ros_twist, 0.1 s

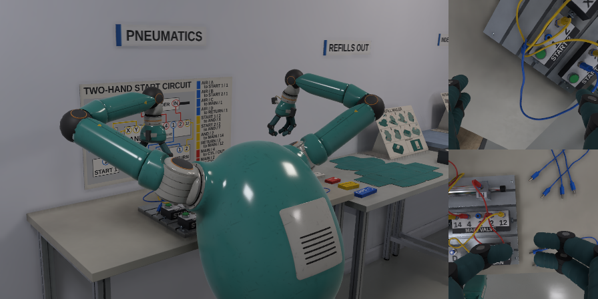R 346 -418 1103, 29 0 -96, 0 -100 0, 22, tips 0 -20 130, 12 19 131, -12 18 130. L 402 111 1044, -1 0 -100, -84 -54 1, 126, tips 0 72 147, 12 -72 147, -12 -72 147. Base. Camera -955 918 1489, 75 -62 -24, -63 -78 2

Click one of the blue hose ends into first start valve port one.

right_twist: {linear: {x: 0.000, y: 0.000, z: 0.000}, angular: {x: 0.00, y: 0.00, z: 0.00}}
right_gripper: {position: 0.022}
right_thumb: {thumb_x: 0.000, thumb_y: 0.000, thumb_z: 0.000}
right_index: {index_x: 0.000, index_y: 0.000, index_z: 0.000}
right_middle: {middle_x: 0.000, middle_y: 0.000, middle_z: 0.000}
left_twist: {linear: {x: 0.000, y: 0.000, z: 0.000}, angular: {x: 0.00, y: 0.00, z: 0.00}}
left_gripper: {position: 0.126}
left_thumb: {thumb_x: 0.000, thumb_y: 0.000, thumb_z: 0.000}
left_index: {index_x: 0.000, index_y: 0.000, index_z: 0.000}
left_middle: {middle_x: 0.000, middle_y: 0.000, middle_z: 0.000}
cmd_vel: {linear: {x: 0.000, y: 0.000}, angular: {z: 0.00}}
